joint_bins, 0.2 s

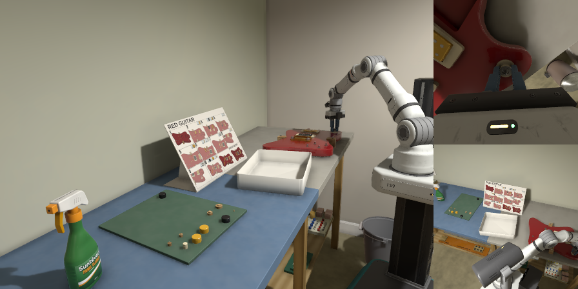R joints 128 46 75 0 59 168, -340 -512 64, 0 0 -100, -90 44 0, 22. Torso joints 513. Base. Camera 1425 274 501, -67 -70 -26, -71 70 -5

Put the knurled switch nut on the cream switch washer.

129 128 129 130 127 126 86 128 128 128 128
